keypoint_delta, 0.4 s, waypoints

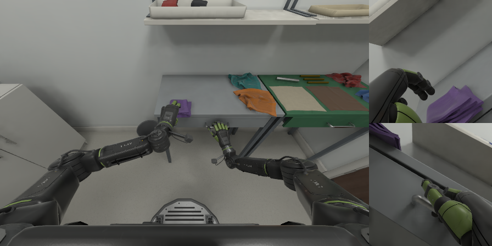R 183 631 474, -28 41 87, -12 -91 39, 0, tips 64 96 80, 23 82 106, 4 84 111, -13 79 105, -32 69 91. L -39 449 434, 11 74 66, -13 67 -73, 65, tips 15 -7 124, 24 -87 125, 7 -87 125, -10 -40 66, -21 -39 59. Base. Head 0 50. Camera 1281, 0 77 64, 100 0 0

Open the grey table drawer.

R500501486500499500500499500t500500499i500498499m500500500r500500500l500500500 L500500500500502496501496503t500500500i500500500m500501500r500500500l500500499 B500500500
